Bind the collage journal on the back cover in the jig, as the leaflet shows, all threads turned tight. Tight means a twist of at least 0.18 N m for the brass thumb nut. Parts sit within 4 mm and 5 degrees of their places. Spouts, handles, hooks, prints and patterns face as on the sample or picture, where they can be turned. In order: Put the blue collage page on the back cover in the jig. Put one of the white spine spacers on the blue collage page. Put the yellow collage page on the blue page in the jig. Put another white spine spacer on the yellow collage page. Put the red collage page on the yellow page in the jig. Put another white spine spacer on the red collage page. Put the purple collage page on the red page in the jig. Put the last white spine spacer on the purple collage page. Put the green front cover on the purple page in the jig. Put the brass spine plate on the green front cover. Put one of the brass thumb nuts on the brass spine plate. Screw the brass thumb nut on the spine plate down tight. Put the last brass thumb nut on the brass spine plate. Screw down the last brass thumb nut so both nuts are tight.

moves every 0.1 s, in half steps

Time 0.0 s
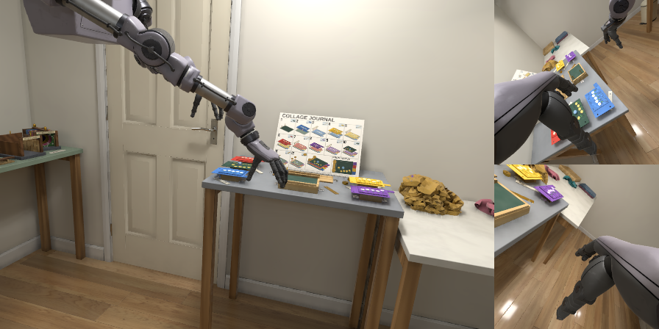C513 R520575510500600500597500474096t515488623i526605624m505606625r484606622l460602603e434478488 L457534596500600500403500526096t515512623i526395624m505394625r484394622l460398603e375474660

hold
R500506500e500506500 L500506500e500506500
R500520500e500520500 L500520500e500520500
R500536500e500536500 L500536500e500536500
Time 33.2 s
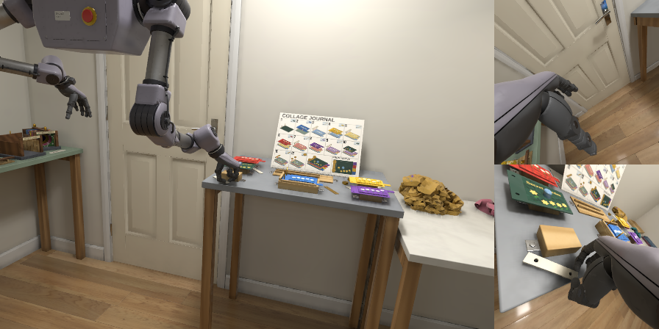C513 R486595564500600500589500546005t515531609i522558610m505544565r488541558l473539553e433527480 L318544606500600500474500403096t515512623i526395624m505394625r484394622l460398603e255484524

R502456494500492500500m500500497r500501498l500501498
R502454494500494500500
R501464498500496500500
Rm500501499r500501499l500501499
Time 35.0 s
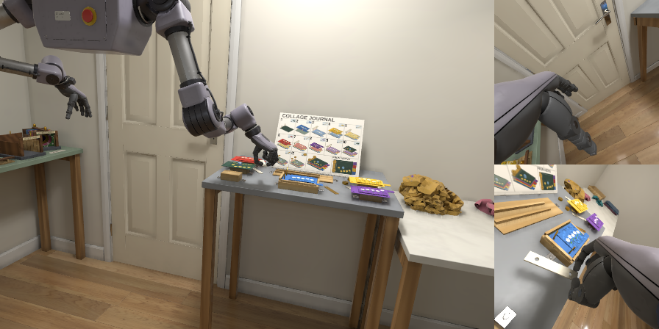C513 R525576563497600502599503487005t515531609i522558610m505545563r488543555l472540551e470524488 L318544606500600500474500403096t515512623i526395624m505394625r484394622l460398603e255484524

R604490499500550500500
R589498499500540500500
R559510498500524500500
R532520499
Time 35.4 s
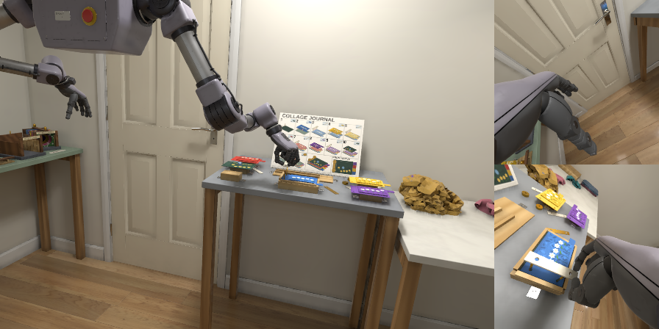C513 R543575563497600503591504460005t515531609i522558610m505545563r488543555l472540551e482520499 L318544606500600500474500403096t515512623i526395624m505394625r484394622l460398603e255484524

R510520499
R504510501
R502502501501500498500
hold
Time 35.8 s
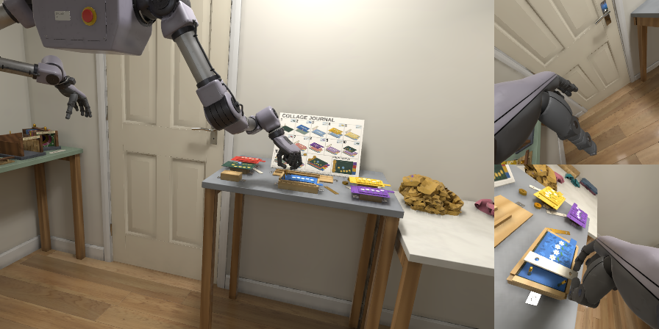C513 R545578563498600503591504459005t515531609i522558610m505545563r488543555l472540551e482520501 L318544606500600500474500403096t515512623i526395624m505394625r484394622l460398603e255484524

hold
hold
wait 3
R497502501
R493502503498500499500
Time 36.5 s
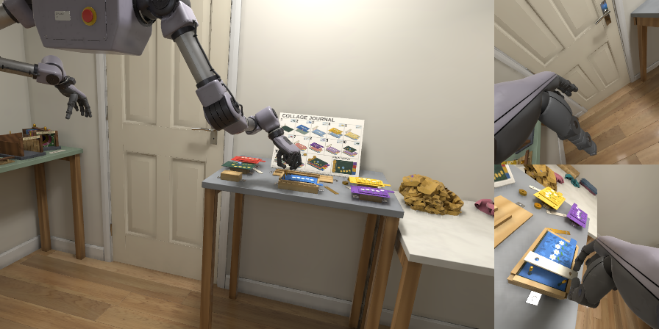C513 R545578563498600503591503459005t515531609i522558610m505545563r488543555l472540551e481520500 L318544606500600500474500403096t515512623i526395624m505394625r484394622l460398603e255484524

R491502503
R489504505498502499500
R491506503497502498500
R492508504
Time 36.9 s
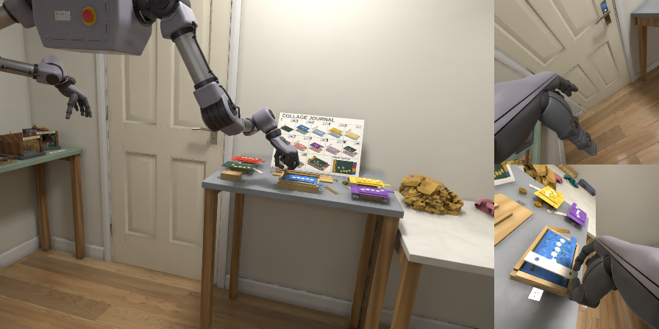C513 R543579564499600501591501458005t515531609i522558610m505545563r488543555l472540551e479522502 L318544606500600500474500403096t515512623i526395624m505394625r484394622l460398603e255484524

R496510502
R500510500
R500510500
R500512500
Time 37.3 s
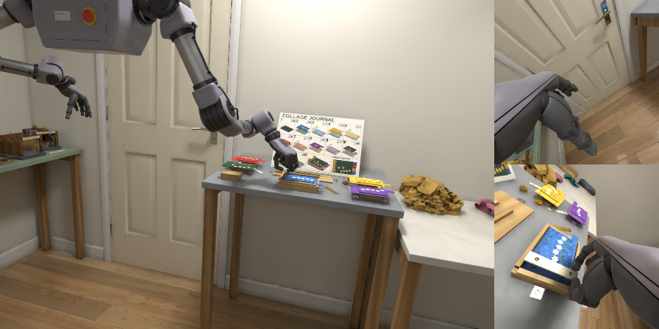C513 R542581564499600501591501458005t515531609i522558610m505545563r488543555l472540551e478523503 L318544606500600500474500403096t515512623i526395624m505394625r484394622l460398603e255484524

R500512500
R500512500
R500512500
R500510500
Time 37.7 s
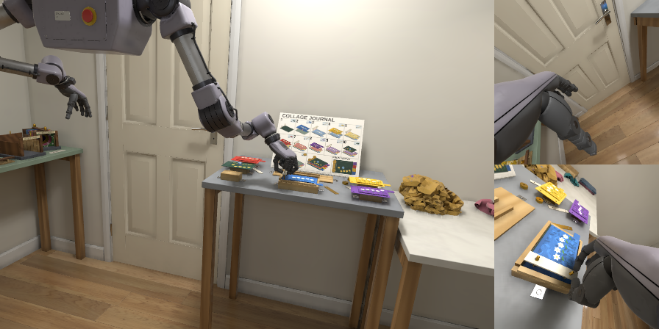C513 R542584564499600501591501458005t515531609i522558610m505545563r488543555l472540551e477523504 L318544606500600500474500403096t515512623i526395624m505394625r484394622l460398603e255484524

hold
hold
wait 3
R501508498
R501516498
